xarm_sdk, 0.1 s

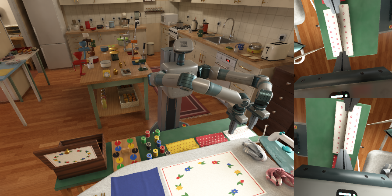R 626 122 841, 0 0 -100, 100 -3 0, 2. L 627 283 841, 0 -1 -100, -100 2 0, 2. Base. Camera 1228 -625 1633, -81 22 -54, 28 96 -3
right.set_servo_cartesian([625.6, 121.7, 840.9, -179.8, -0.2, 88.3])
right.set_gripper_position(12)
left.set_servo_cartesian([626.9, 282.5, 840.5, 179.8, -0.4, -91.0])
left.set_gripper_position(11)
base.move(0.0, 0.0, 0.0)

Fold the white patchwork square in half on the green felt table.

right.set_servo_cartesian([635.6, 121.4, 826.1, -180.0, -0.4, 88.3])
right.set_gripper_position(1)
left.set_servo_cartesian([637.0, 282.2, 826.1, 179.8, -0.4, -91.3])
left.set_gripper_position(0)
base.move(0.0, 0.1, 0.0)
